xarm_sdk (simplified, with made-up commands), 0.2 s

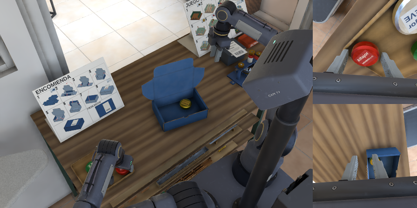R 513 -334 226, 2 11 -99, -97 26 1, 30. L 397 250 28, 17 -20 -97, 77 64 0, 67. Base. Camera -222 480 1150, 55 -36 -76, -59 -81 -3
right.set_servo_cartesian([513.1, -334.3, 225.7, 179.7, 6.2, -104.8])
right.set_gripper_position(228)
left.set_servo_cartesian([397.5, 249.5, 27.9, -179.8, 15.1, 130.1])
left.set_gripper_position(519)
base.move(0.0, 0.0, 0.0)

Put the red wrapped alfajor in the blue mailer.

right.set_servo_cartesian([513.2, -334.1, 225.6, 179.7, 6.2, -104.8])
left.set_servo_cartesian([397.5, 249.3, 27.8, -179.8, 15.1, 130.1])
left.set_gripper_position(496)
